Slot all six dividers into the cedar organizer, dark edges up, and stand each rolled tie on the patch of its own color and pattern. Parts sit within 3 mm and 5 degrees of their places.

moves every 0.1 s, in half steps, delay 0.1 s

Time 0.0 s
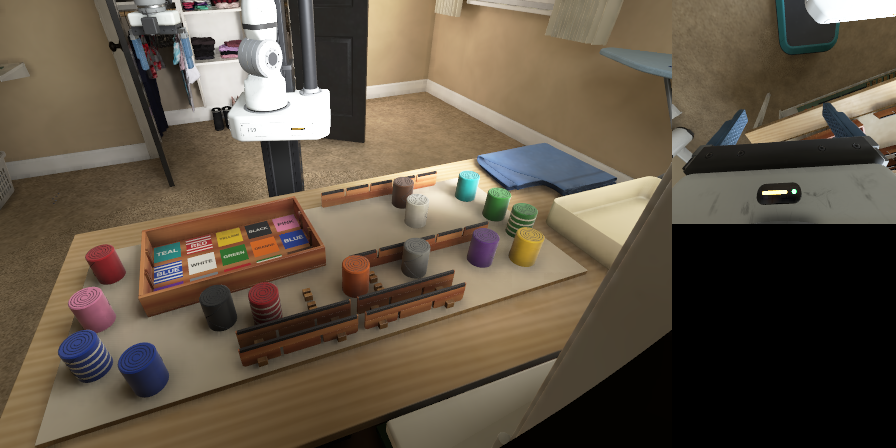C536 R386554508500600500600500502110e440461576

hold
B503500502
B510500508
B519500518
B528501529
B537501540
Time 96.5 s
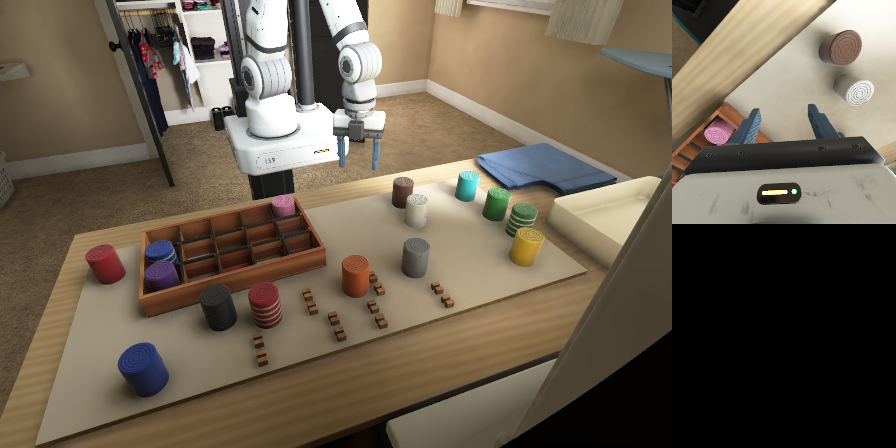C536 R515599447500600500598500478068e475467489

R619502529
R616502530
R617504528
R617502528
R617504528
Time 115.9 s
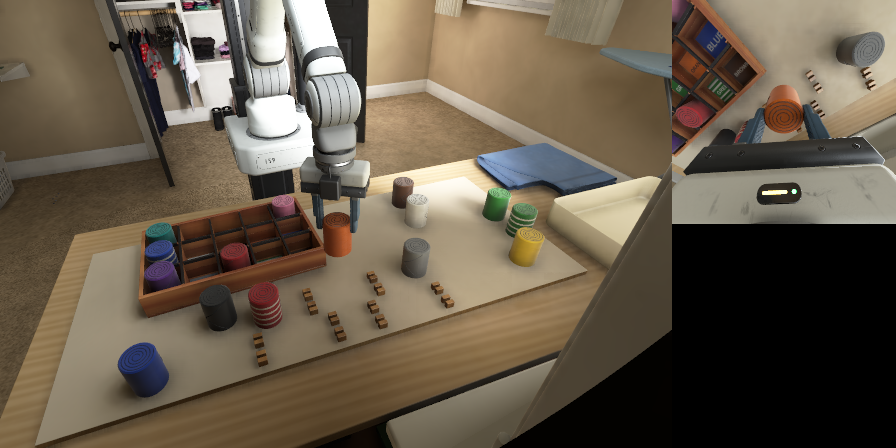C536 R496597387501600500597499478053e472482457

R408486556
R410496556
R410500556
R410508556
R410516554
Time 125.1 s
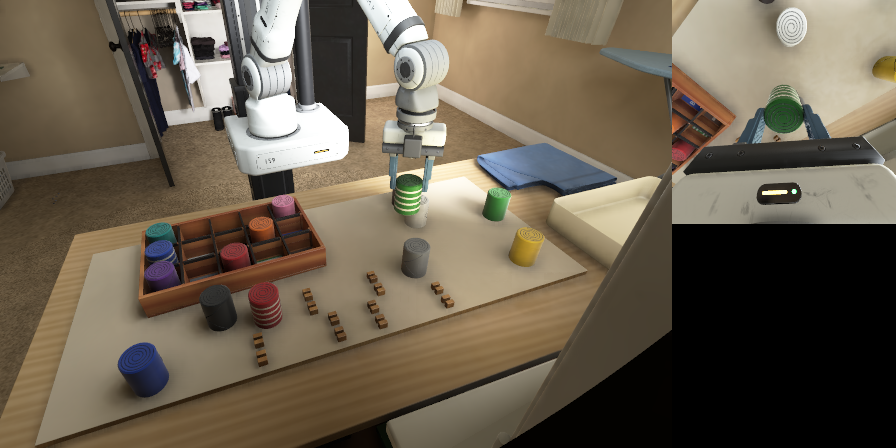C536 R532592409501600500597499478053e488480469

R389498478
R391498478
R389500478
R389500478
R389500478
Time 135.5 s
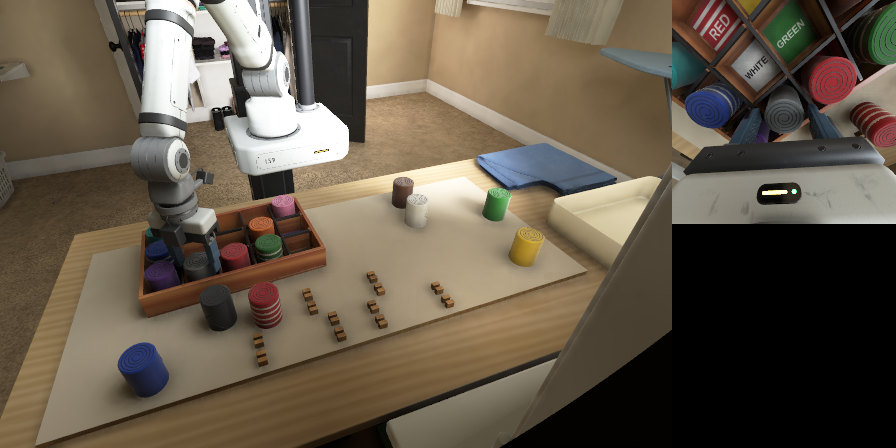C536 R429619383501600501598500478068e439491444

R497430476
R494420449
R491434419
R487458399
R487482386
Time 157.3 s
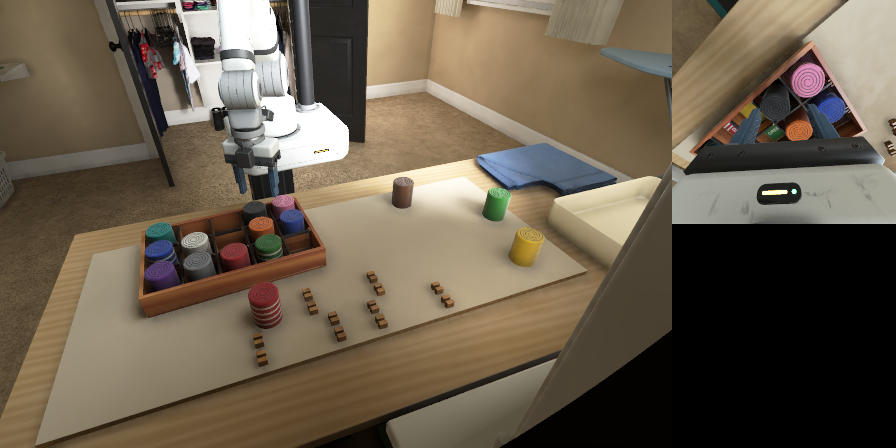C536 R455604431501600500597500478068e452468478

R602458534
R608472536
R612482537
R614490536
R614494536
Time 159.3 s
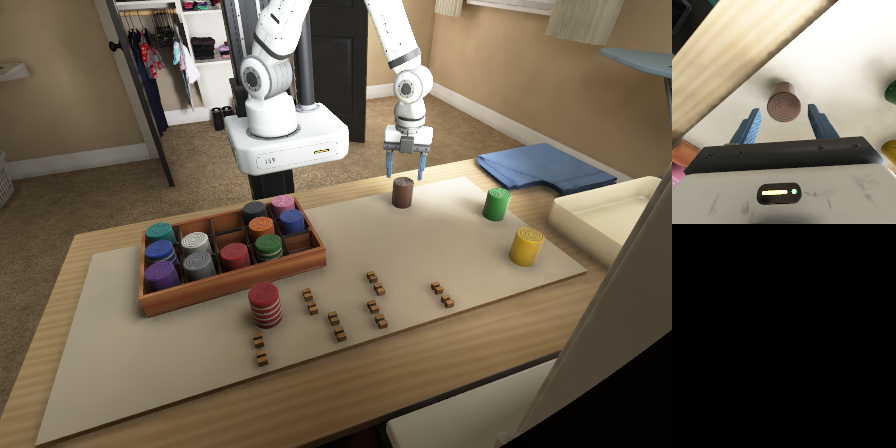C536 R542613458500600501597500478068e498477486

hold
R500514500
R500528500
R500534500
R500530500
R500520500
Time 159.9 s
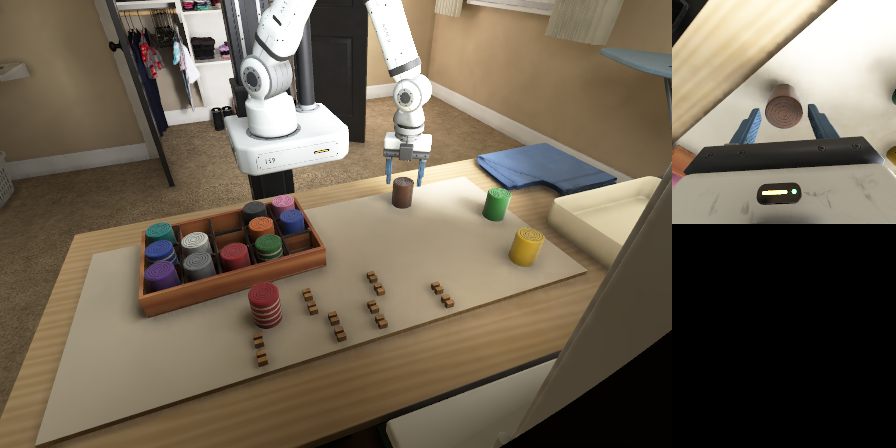C536 R542618458500600501598500478068e501480484

R500512500500500500479
R500506500
hold
hold
R500500500
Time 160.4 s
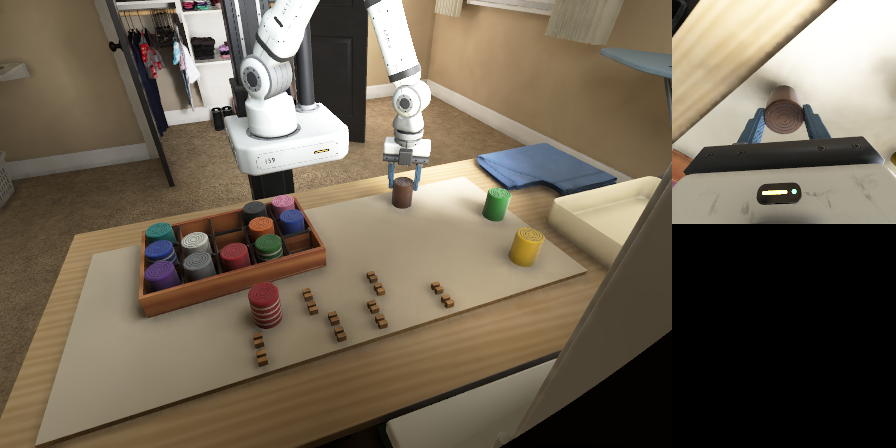C536 R542621458500600501597500478053e503482483

hold
R500500500500500500491
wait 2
R500480500
R498456499
R492426493
R482410485
R466408470
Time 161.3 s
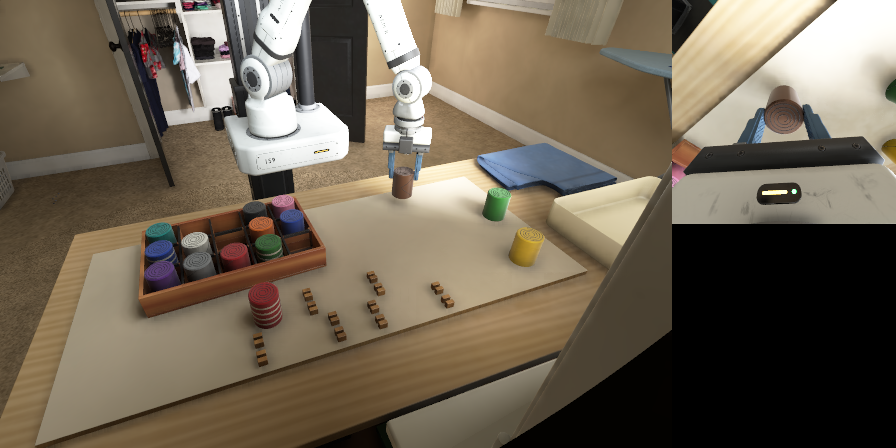C536 R541610457501600501598500478053e498477486

R449418456
R437436443
R429452434
R422466430
R418476429
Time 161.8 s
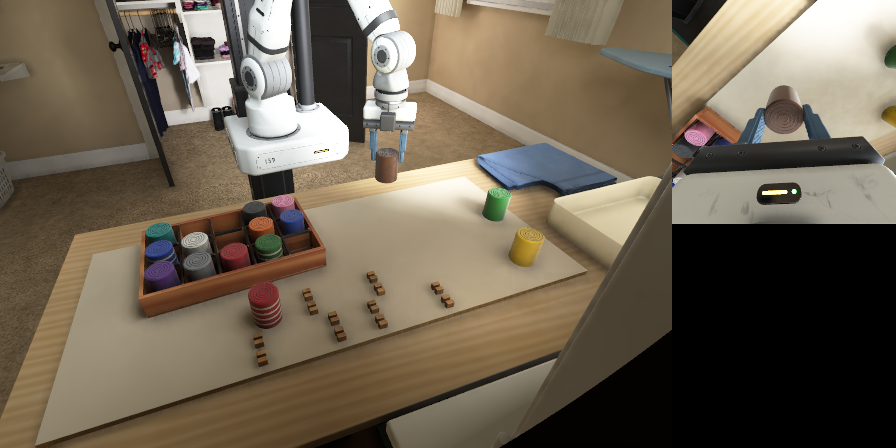C536 R527593444501600501598499478053e480469489

R417488428
R417494426
R418498424
R418500424
R417504426
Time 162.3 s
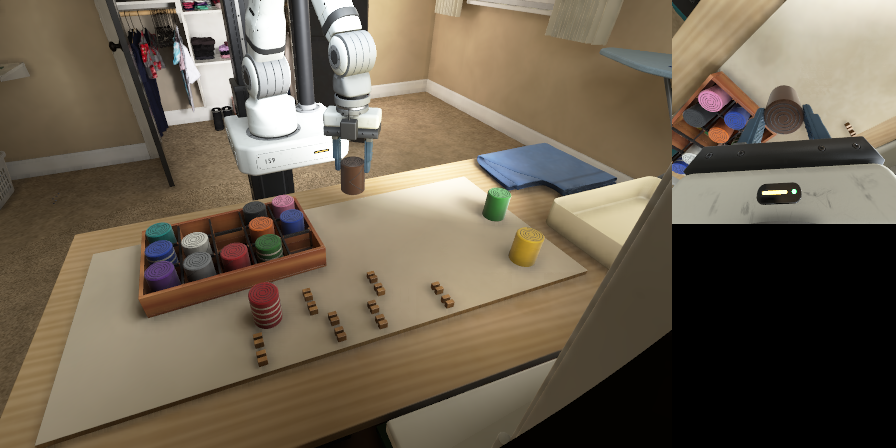C536 R505590426501600501598499478053e471468484

R417508426
R419518427
R423528428
R430550437
R443570449
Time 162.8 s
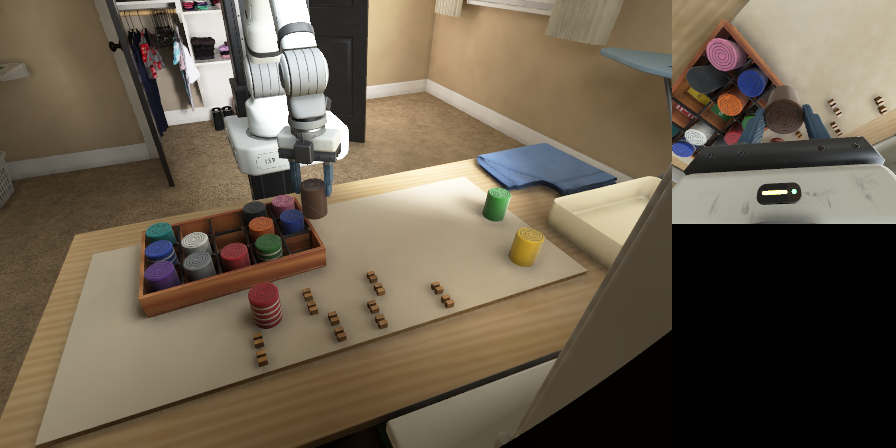C536 R485594408501600501598499478053e465471473

R468588470
R487596487
R498584499
R501564503500500500500
R502536501
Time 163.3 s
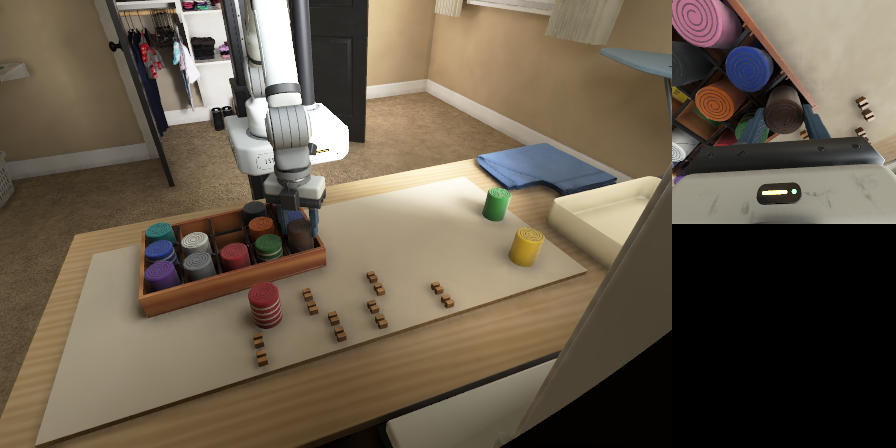C536 R478616403501600501598500478053e465481456

R502518501
hold
hold
hold
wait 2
R500500500500500500515
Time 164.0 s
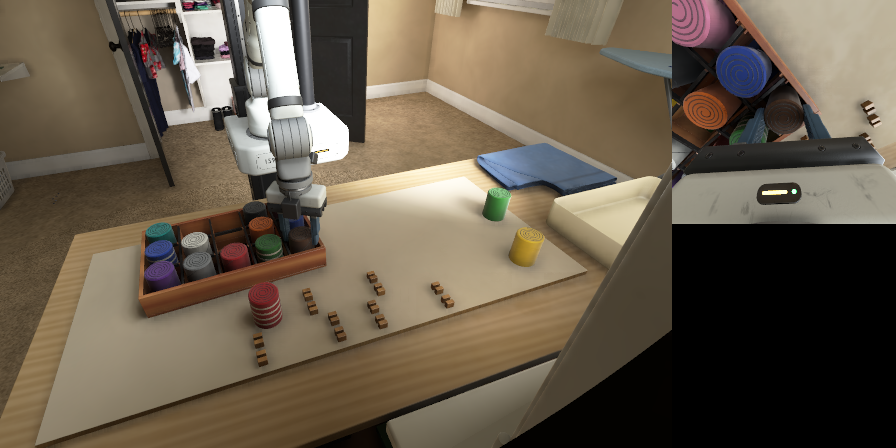C536 R479619403501600501598500478053e466484453

hold
R500498500
R500494500
R500476500
R502454501
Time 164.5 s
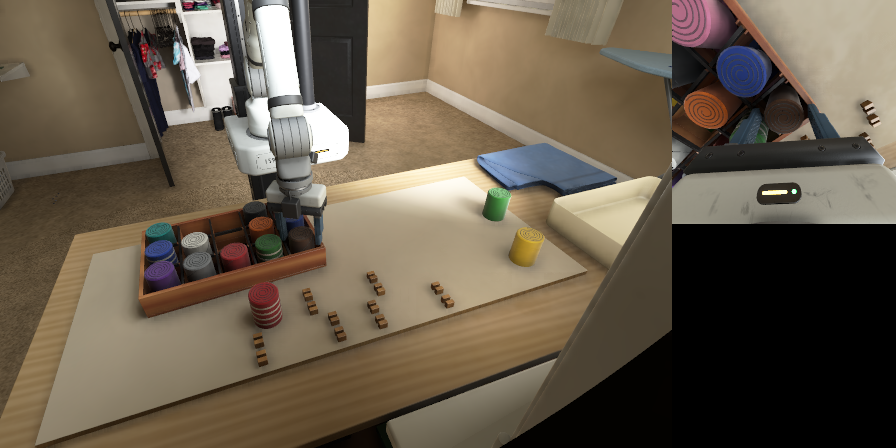C536 R479619403500600501598500478068e466483453

R519428500
R544416500
R574426499
R597446499
R610468499
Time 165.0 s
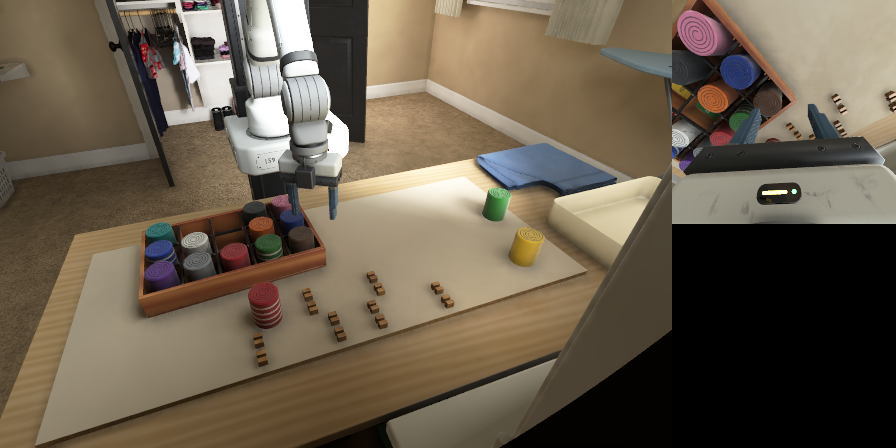C536 R489601403500600501598500478068e467477463

R614480498
R614490498
R616496499
R616500499
R616500499
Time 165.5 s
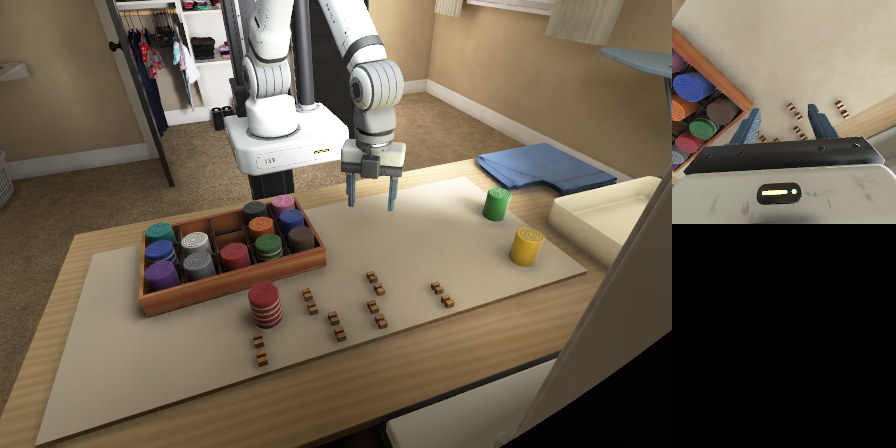C536 R519597402500600501598500478068e480480464

R616500499
R616500499
R616500499
R616500499
R616500499
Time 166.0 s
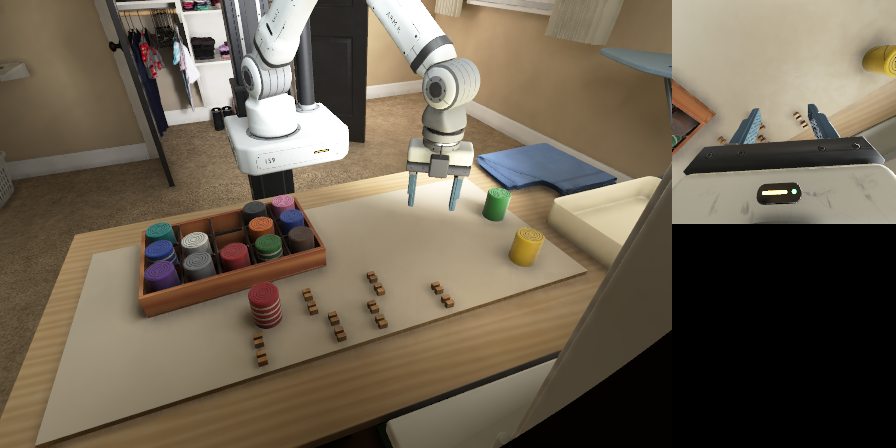C536 R548597401500600501598500478068e496489461

R616500499
R616502499
R616506499
R616514499
R612524499
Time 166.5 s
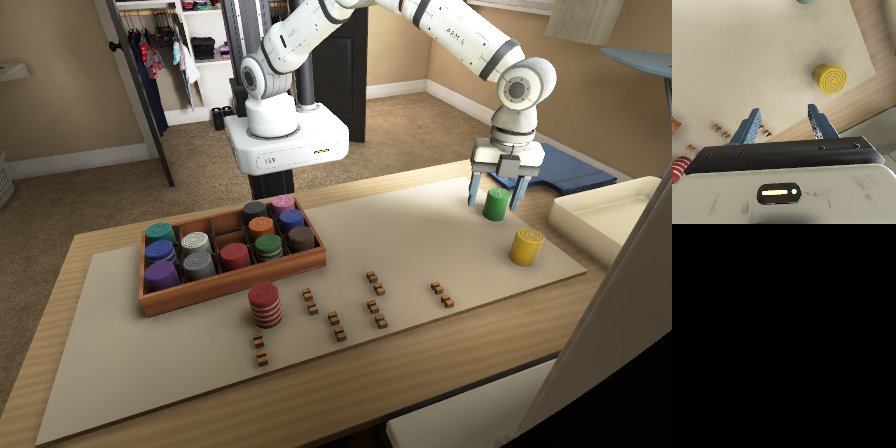C536 R578598400500600501598500478068e512505459

R602542498
R587556497
R556562497
R530552499
R509528499
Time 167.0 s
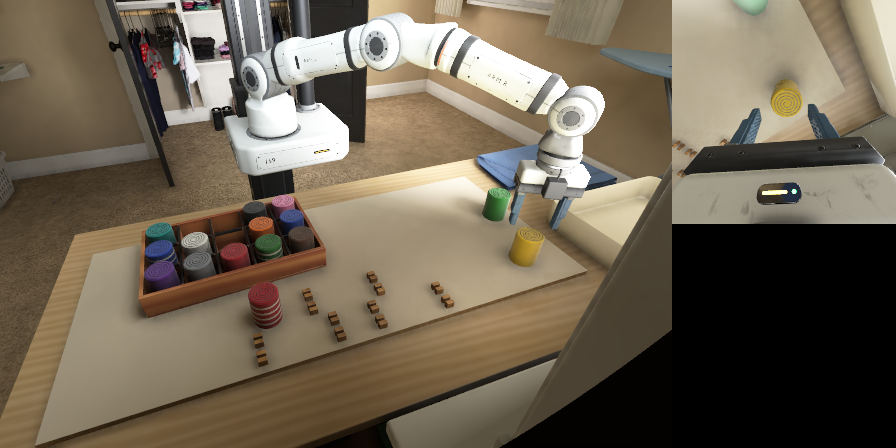C536 R599610400500600501598501478068e527532456

R503510499
hold
hold
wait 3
R500512500
R500526500
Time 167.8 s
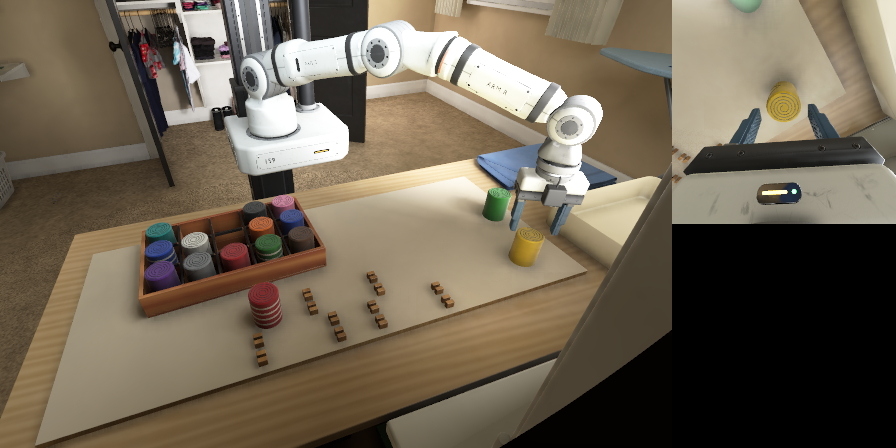C536 R600613400500600501598500478068e528536456

R500534500
R498530499
R497522501
R500512500498500499479
hold
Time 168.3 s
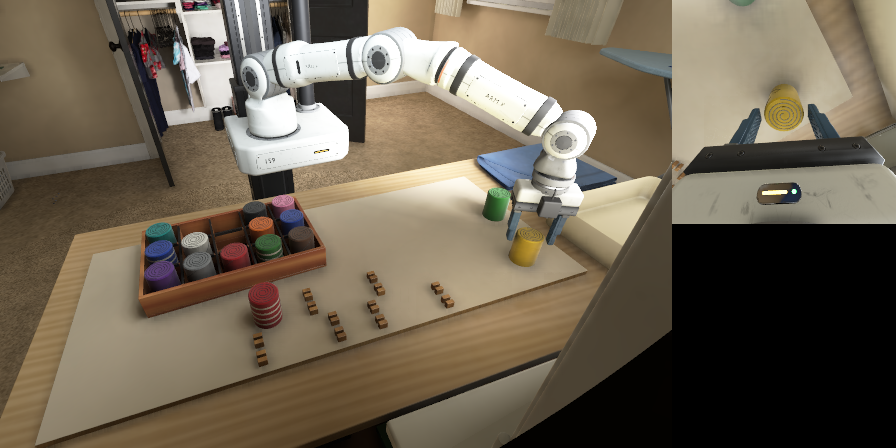C536 R599620400500600501598500478068e528539455

R499502502500500500500
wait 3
R500502500500500500491
hold
hold
R500478500
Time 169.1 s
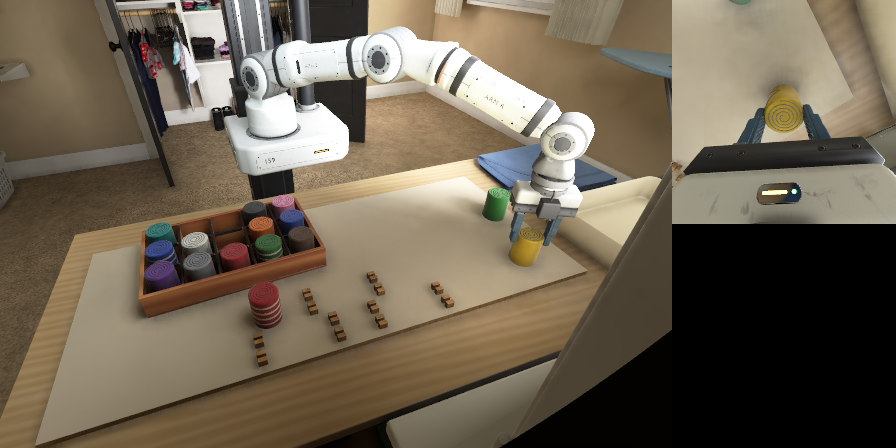C536 R600620400501600500598499478053e528539455

R496452501
R482418503
R463402504
R436404508
R414422511
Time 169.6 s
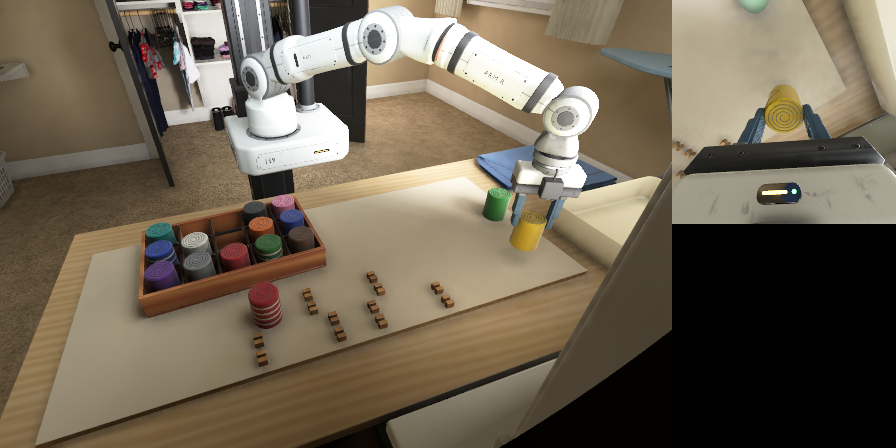C536 R596607400501600500598499478053e525527457

R396442514
R390456514
R386470515
R384478514
R381486515
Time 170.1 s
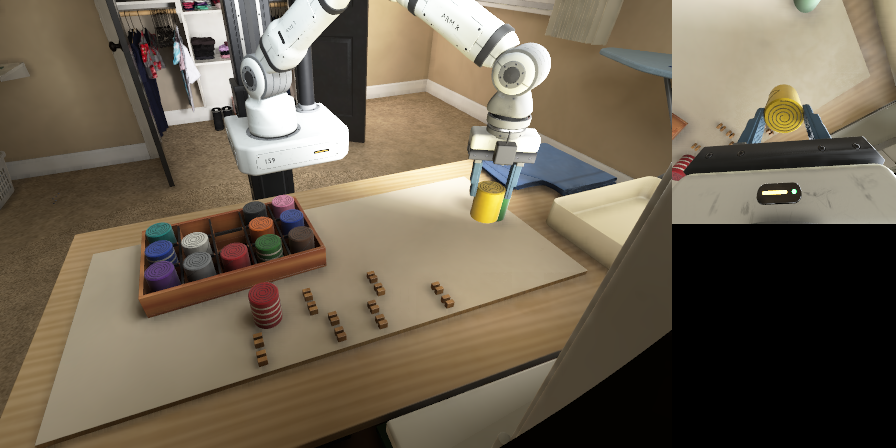C536 R571592404501600500598499478053e508497462

R381490515
R381494515
R382496513
R381498515
R381498515
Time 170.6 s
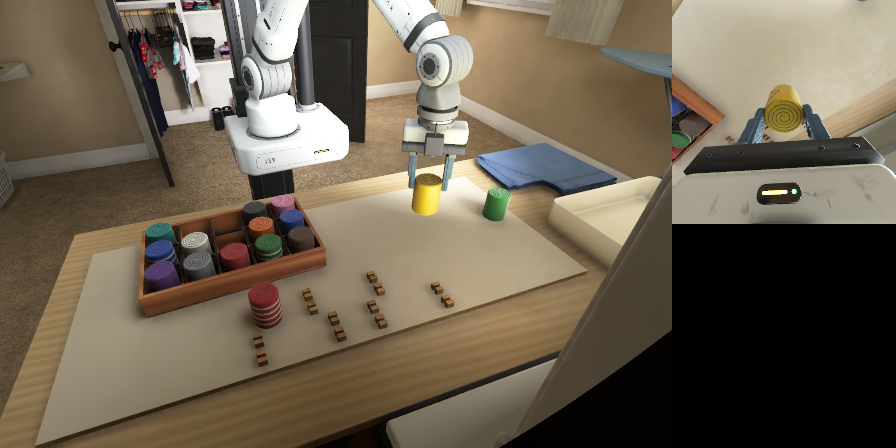C536 R541590408501600500598499478053e490482468

R381498515
R382500513
R384500514
R384500514
R381498515
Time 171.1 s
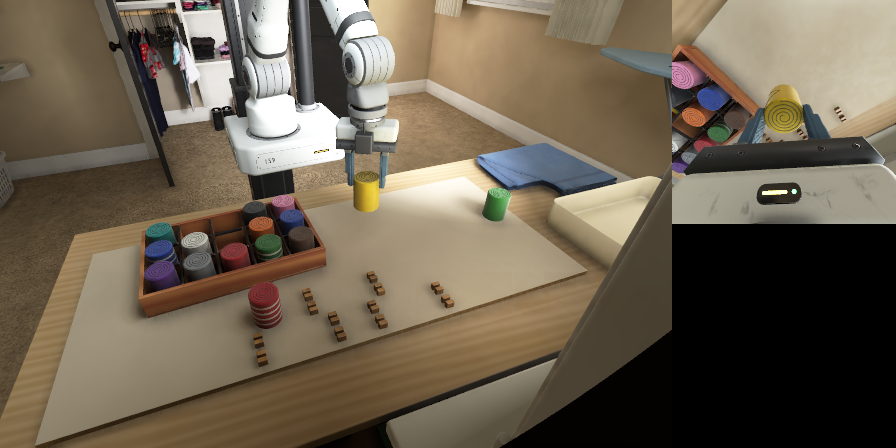C536 R511590412501600500598499478053e474473474

R381498515
R381498515
R384500514
R382500513
R382500513
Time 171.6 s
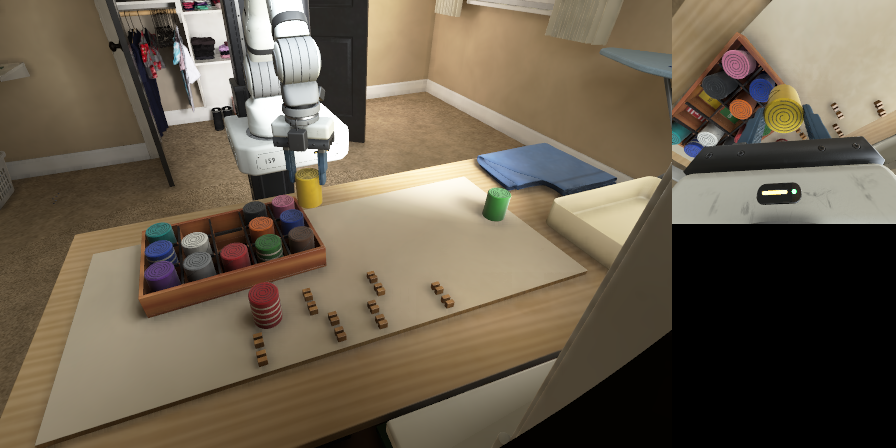C536 R481590416501600500598499478053e461467480

R382500513
R384502514
R384510514
R386522513
R395542511
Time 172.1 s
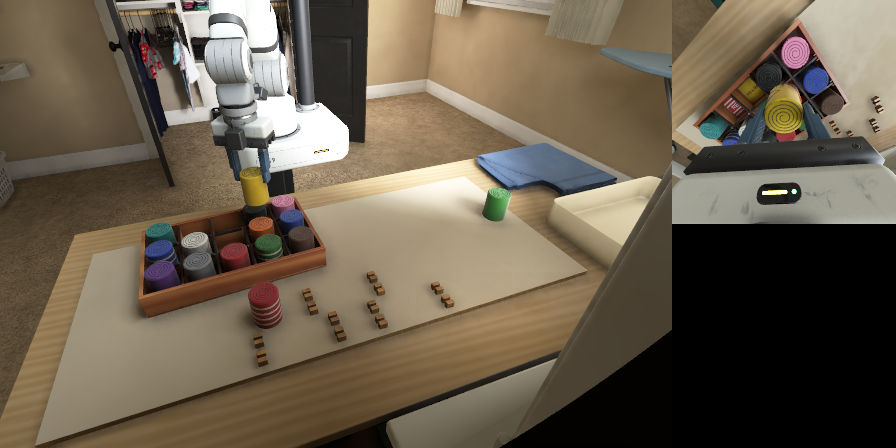C536 R451591420502600500598498478053e451465484

R409564508
R442588504
R474602502
R496592501
R500570500
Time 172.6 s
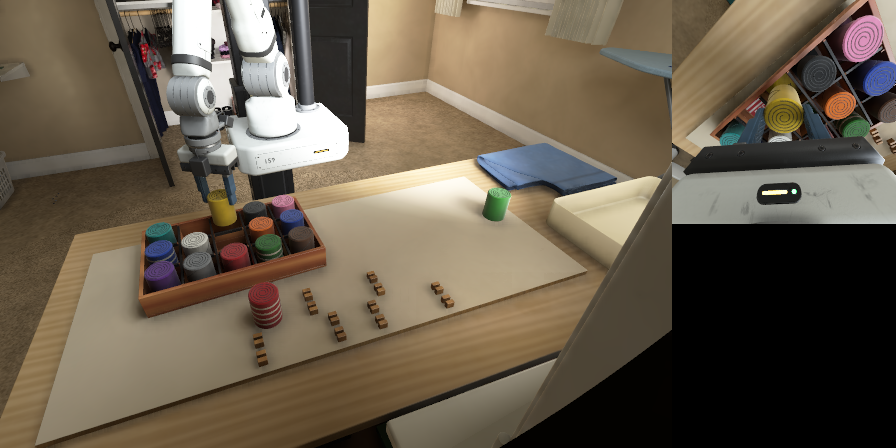C536 R432609422501600500598499478053e442471471

R500540500
R500520500
hold
hold
hold
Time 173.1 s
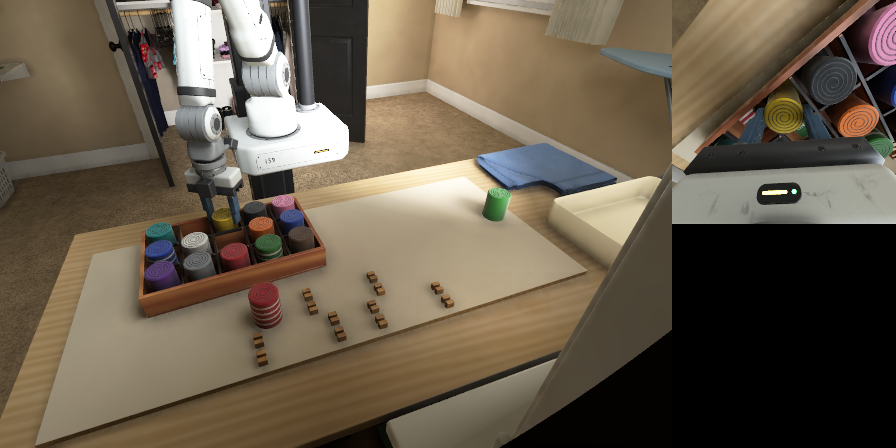C536 R432619422501600500598499478053e440477462

hold
hold
R500500500500500500515
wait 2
R500496500
R500476500
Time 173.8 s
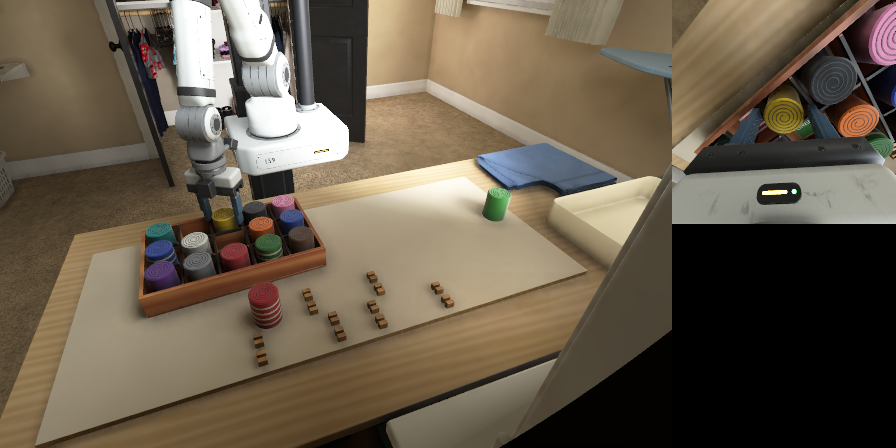C536 R432619422501600500598499478068e440477462

R504454499
R522430503
R547420505
R575430510
R595452513
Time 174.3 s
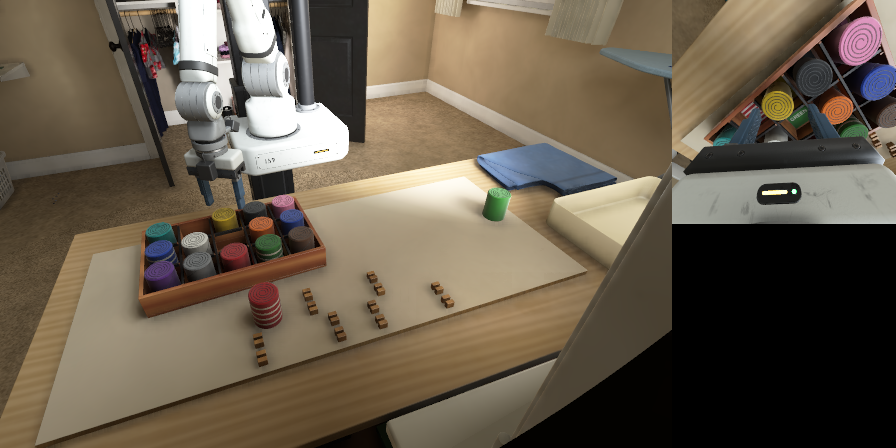C536 R436606423501600500598499478068e444470473

R607474515
R614484513
R615494515
R615498515
R615500515
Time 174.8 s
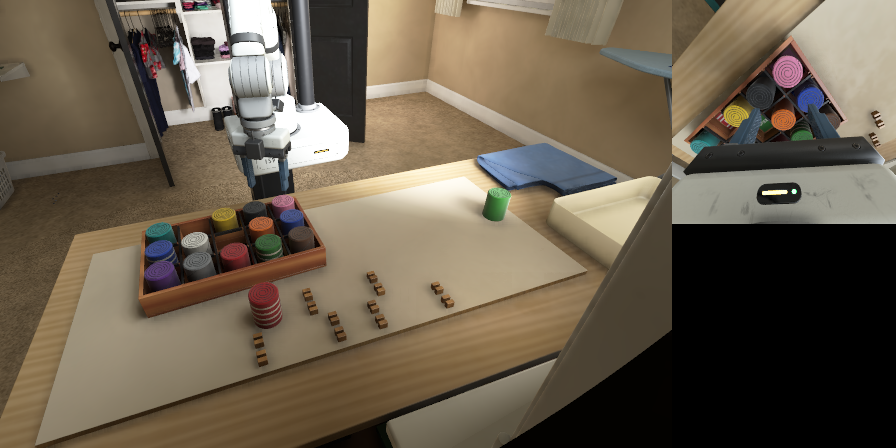C536 R463599426500600500598500478068e455466482

R616500513
R616500513
R616502513
R616502513
R616502513
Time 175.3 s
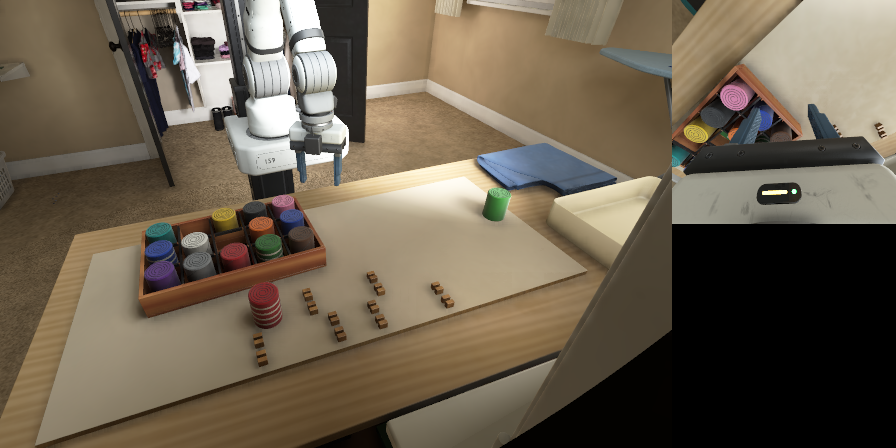C536 R492599429500600500598500478068e467468482

R616502513
R617502516
R617502516
R616500513
R616500513
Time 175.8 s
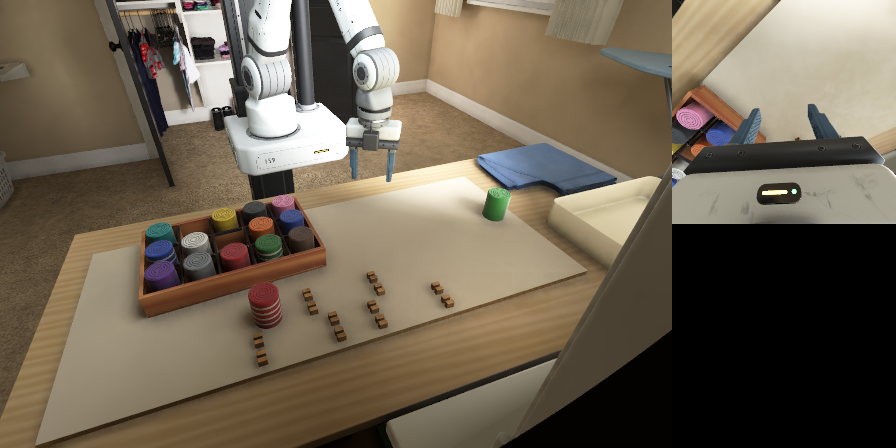C536 R521599433500600500598500478068e480472481

R616502513
R615502515
R615500515
R615500515
R616500513
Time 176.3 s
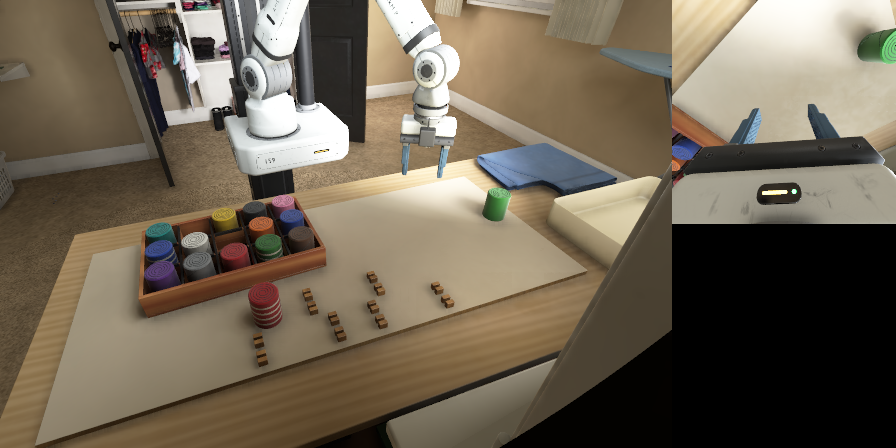C536 R551599436500600500598500478068e496479480

R616502513
R613504515
R613510515
R611520514
R601538513
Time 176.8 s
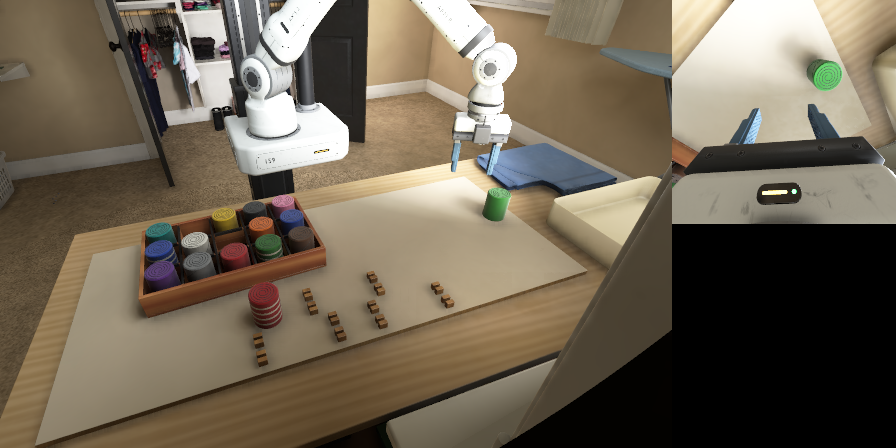C536 R580600439500600500598500478068e513491479

R587552512
R556556508
R528550503
R508530501
hold
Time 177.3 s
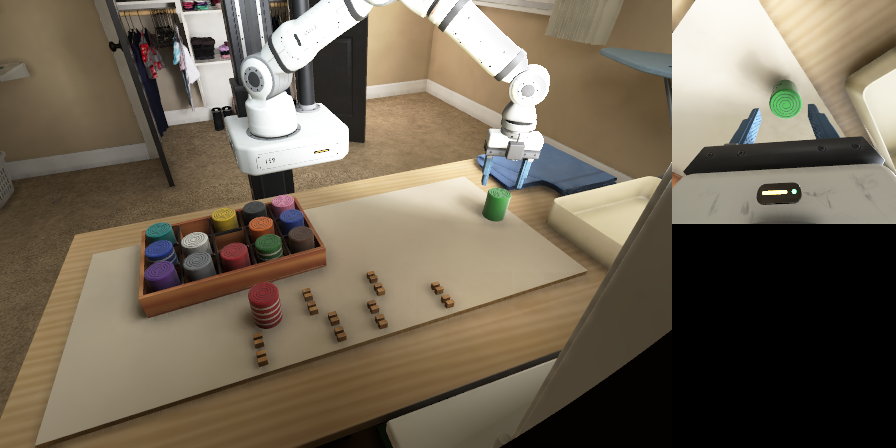C536 R598611442500600500598500478068e526506478

R500500500
hold
hold
R500514500
R500526500
R500534500
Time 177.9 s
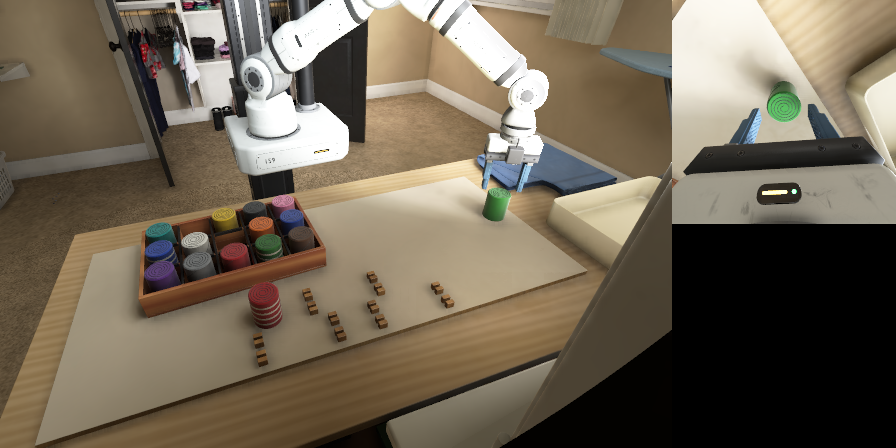C536 R599613442501600500598499478068e527508478

R500530500
R499522502
R500512500500500500479
R500506500
hold
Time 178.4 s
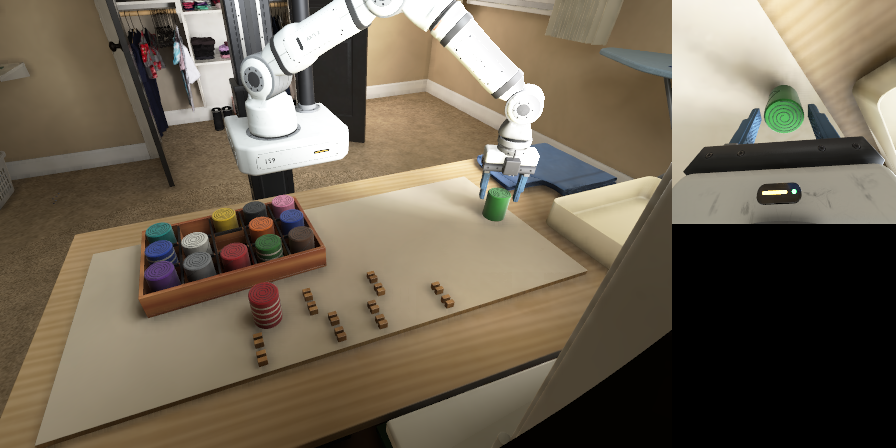C536 R599620442501600500598500478068e529511477

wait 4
R500500500500500500492
hold
hold
R498478499
R496452501
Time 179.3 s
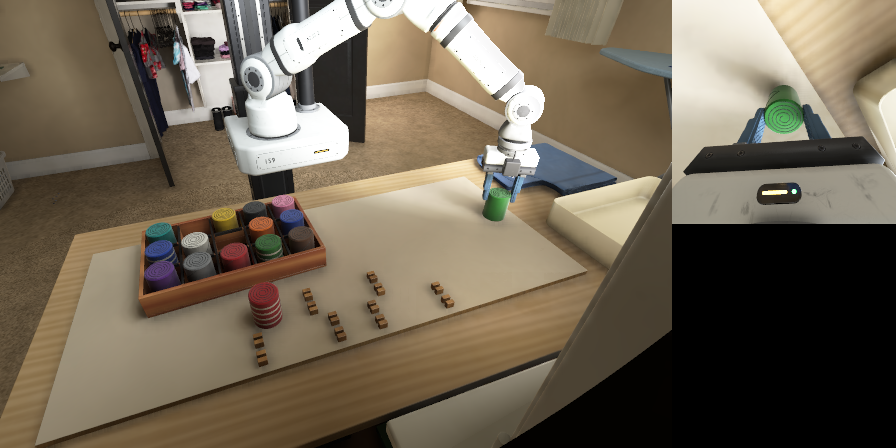C536 R599620442500600500598500478053e529511477

R482422496
R463408492
R438412484
R416428480
R400450477
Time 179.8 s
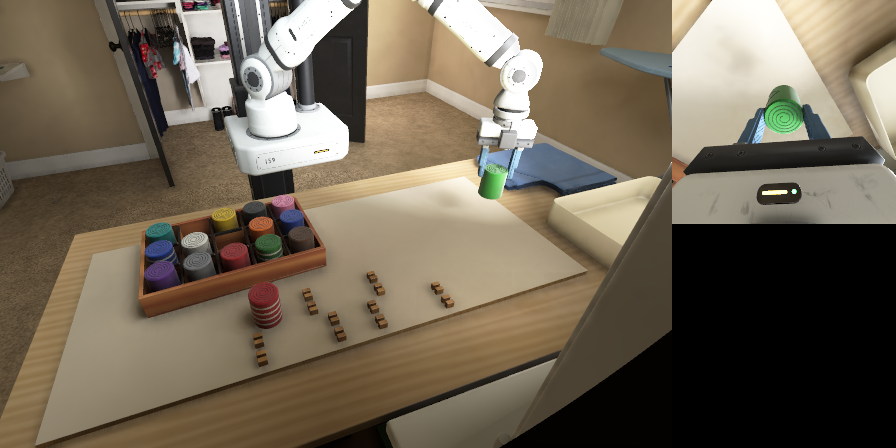C536 R590601439501600500598499478053e520498479

R392464475
R391476474
R389482473
R387490473
R387494473
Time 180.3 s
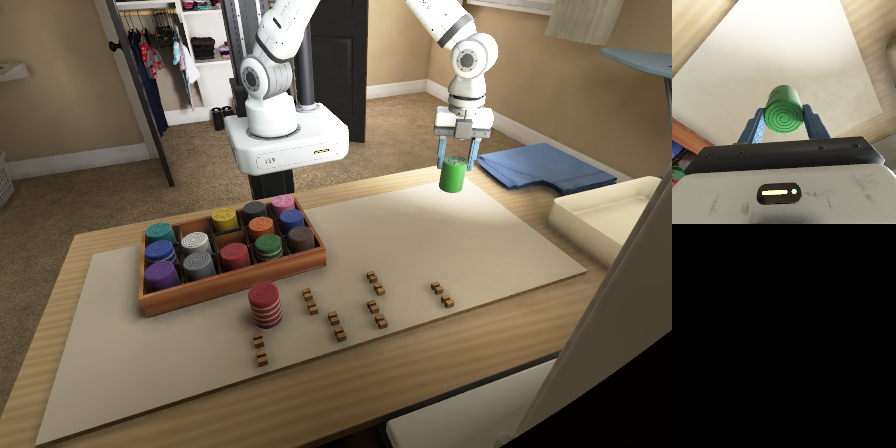C536 R562594433501600500598499478053e502483479

R388496475
R388498475
R387498473
R387500473
R387498473
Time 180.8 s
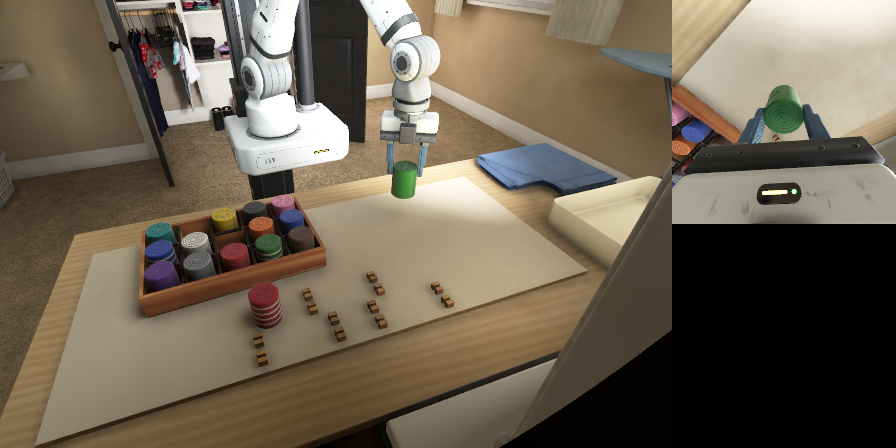C536 R533593427501600500598499478053e486475479

R389500473
R389498473
R389500473
R387500473
R387500473
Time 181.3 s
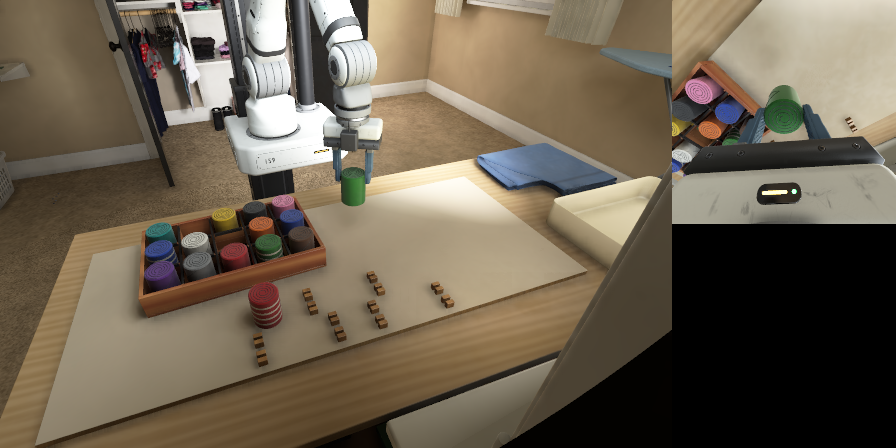C536 R505593420501600501598499478053e473470479

R387498473
R389498473
R389500473
R387500473
R387500473
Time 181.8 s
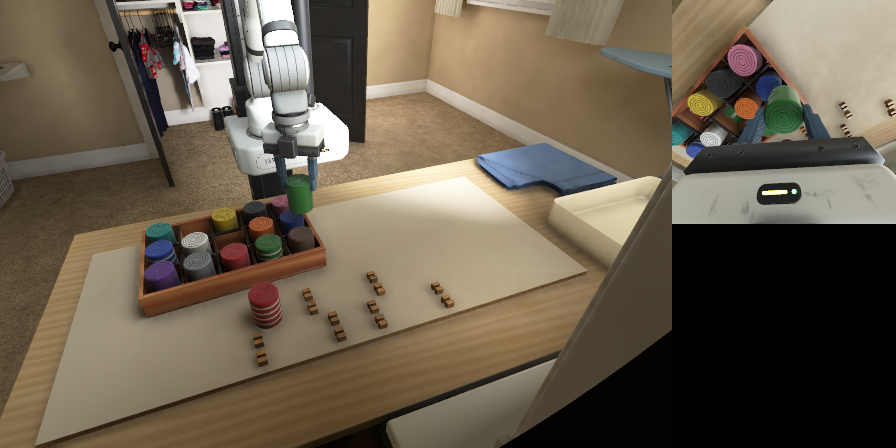C536 R476593414501600501598499478053e461468478

R387500471
R389504472
R391510472
R401530473
R417556478
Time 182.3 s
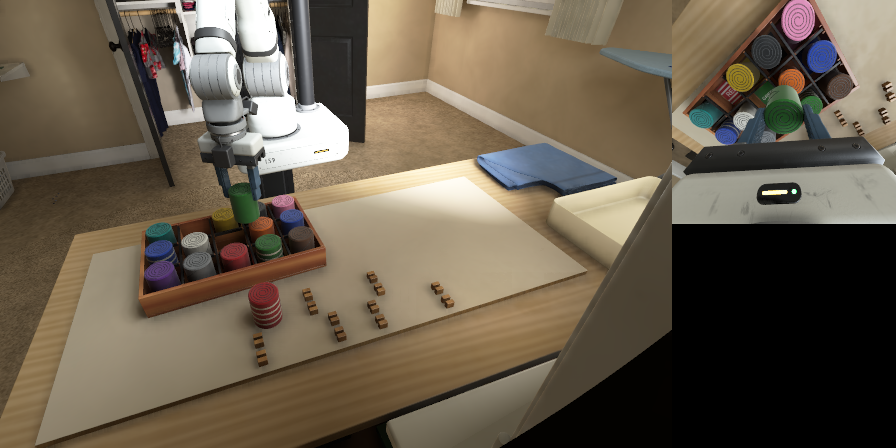C536 R447595408501600500598499478053e450469474

R450584485
R481598494
R501588498
R503566499500500500500
R502538501
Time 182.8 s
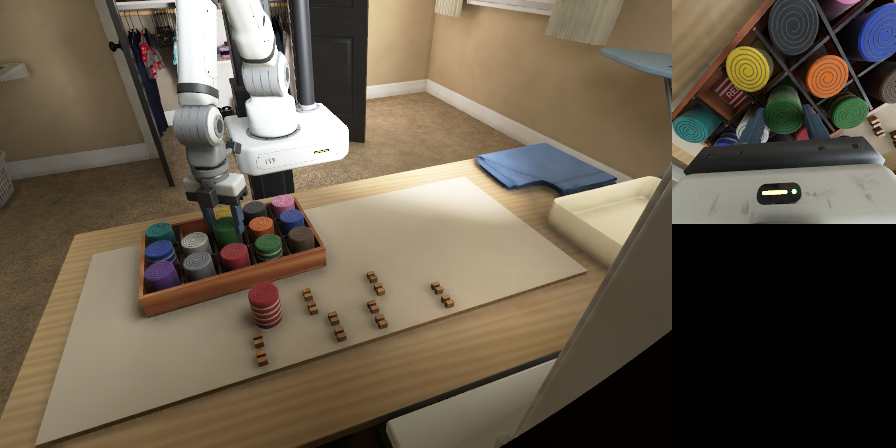C536 R439615406501600501598499478053e444479458

R500520500
hold
hold
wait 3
R500500500500500500515
hold
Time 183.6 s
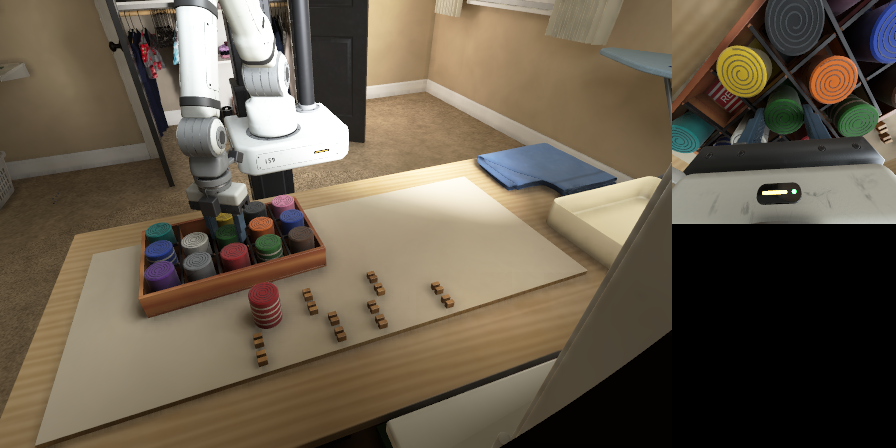C536 R439619406501600501598499478053e444481454

hold
R500496500
R500476500
R503452497
R513428481
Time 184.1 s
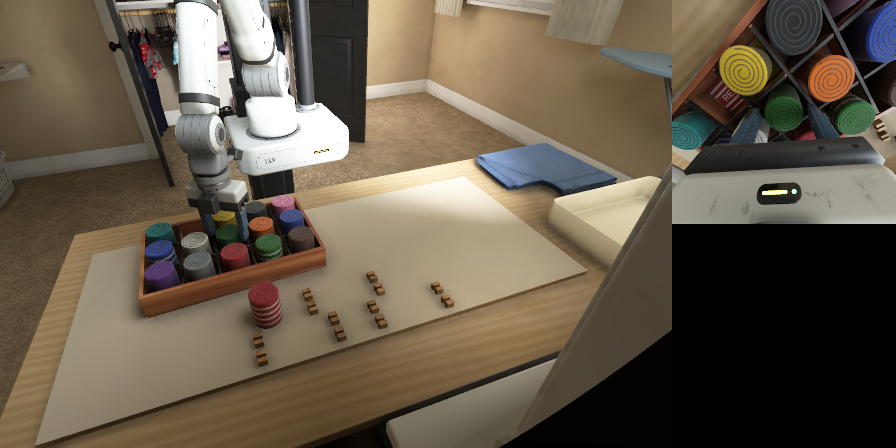C536 R439616406501600501597499478068e444481455

R524416460
R539428433
R551450416
R558474403
R561490400
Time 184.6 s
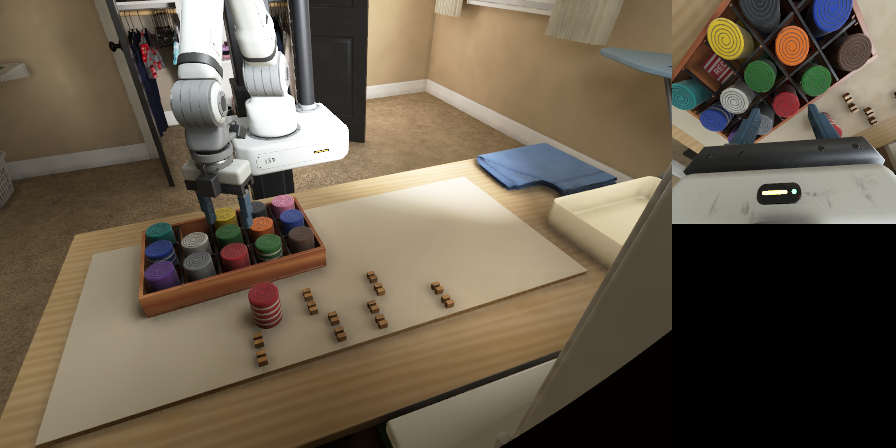C536 R447600391501600501598499478068e449477460

R561504400
R559516404
R553538412
R546554425
R529560451
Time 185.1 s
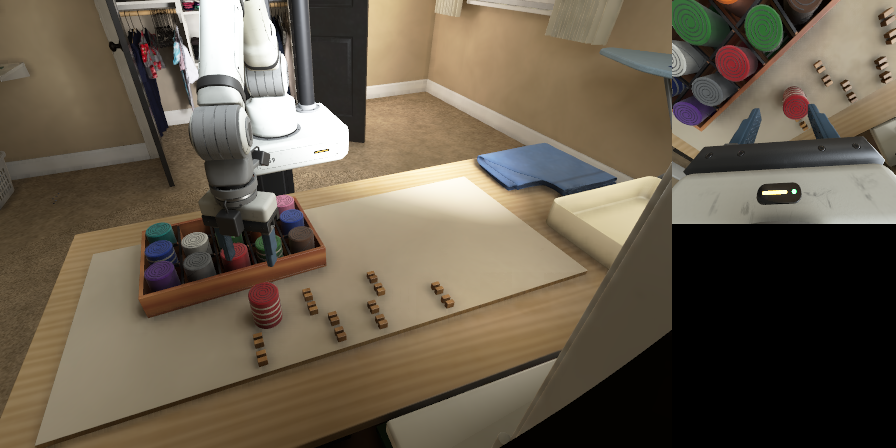C536 R462604367501600501598500478068e456490444

R514552477
R502532494
hold
hold
hold
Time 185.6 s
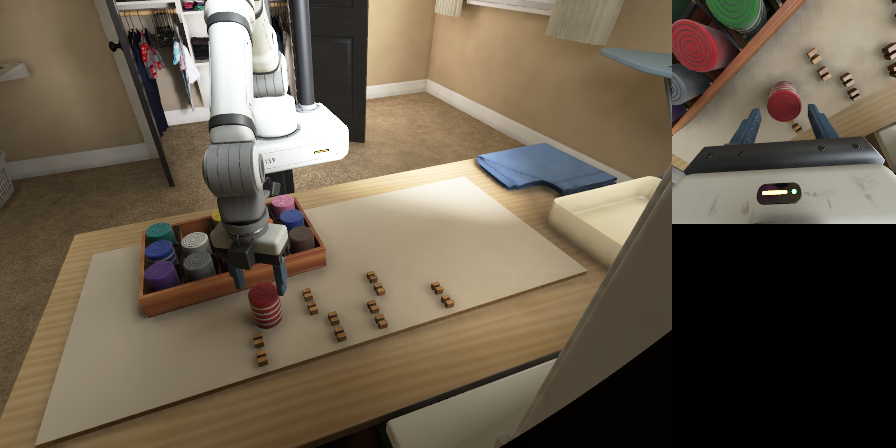C536 R464613362501600501598499478068e458499436

hold
hold
R500514500
R500526500
R500534500
R500530500
